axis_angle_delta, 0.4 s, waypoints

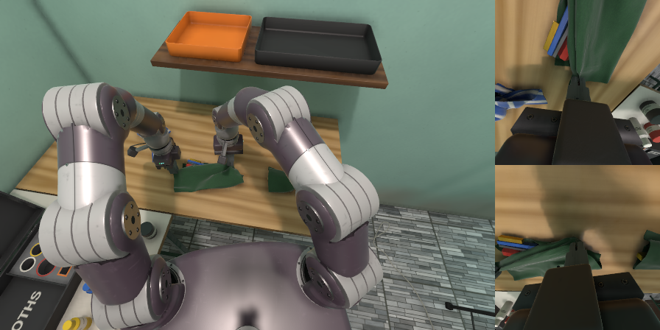R 472 12 805, 1 1 -100, -5 -100 -1, 2. L 458 217 803, -1 0 -100, -100 4 1, 2. Base. Head -6 56. Camera 14 -6 1460, 55 -6 -83, -10 -100 0

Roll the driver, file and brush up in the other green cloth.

right position: -3.0 0.1 3.8; rotation: -0.03 -0.01 1.00 13.7; gripper: 0.0
left position: -2.0 -0.1 3.3; rotation: -0.07 0.99 -0.15 0.2; gripper: 0.0
base: 0.0 0.0 0.0
head: 0.1 0.0
